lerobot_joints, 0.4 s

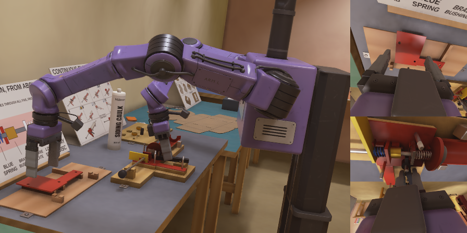R joints 102 29 62 113 -45 -85 93, 345 -74 46, -31 -3 -95, 9 -100 0, 21. L joints 108 15 29 53 -16 -74 25, 652 246 62, 0 0 -100, -19 -98 0, 94. Torso joints 769. Base. Camera 228 1367 492, 7 -98 -21, -99 -10 12
{"right_j1.pos": 102.0, "right_j2.pos": 29.4, "right_j3.pos": 62.2, "right_j4.pos": 113.2, "right_j5.pos": -45.4, "right_j6.pos": -85.0, "right_j7.pos": 93.5, "right_grip.pos": 23, "left_j1.pos": 107.9, "left_j2.pos": 14.8, "left_j3.pos": 29.5, "left_j4.pos": 53.0, "left_j5.pos": -16.3, "left_j6.pos": -74.3, "left_j7.pos": 24.7, "left_grip.pos": 100, "t1.pos": 769.2, "forward.pos": 0.0, "left.pos": 0.0, "turn_left.pos": 0.0}

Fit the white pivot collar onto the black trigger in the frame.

{"right_j1.pos": 107.4, "right_j2.pos": 33.3, "right_j3.pos": 64.2, "right_j4.pos": 116.3, "right_j5.pos": -39.3, "right_j6.pos": -89.8, "right_j7.pos": 94.6, "right_grip.pos": 23, "left_j1.pos": 107.9, "left_j2.pos": 14.8, "left_j3.pos": 29.5, "left_j4.pos": 53.1, "left_j5.pos": -16.4, "left_j6.pos": -74.3, "left_j7.pos": 24.7, "left_grip.pos": 100, "t1.pos": 769.4, "forward.pos": 0.0, "left.pos": 0.0, "turn_left.pos": 0.0}
